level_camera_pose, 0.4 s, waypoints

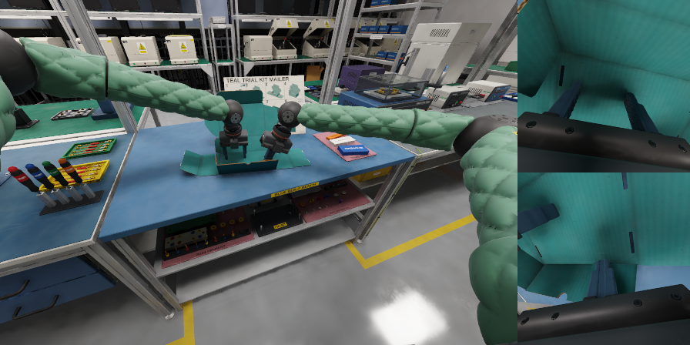R 28 420 594, -39 92 -5, 91 39 13, 0. L -103 438 668, -2 99 17, 99 0 15, 70. Base. Head -8 38. Camera 454, 0 62 78, 100 0 0
R507605398461592495591539513000 L474609417498599517599500515070 B500500500 E500500

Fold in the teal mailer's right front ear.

R514602405455589498588545513000 L474611417498599517599500514070
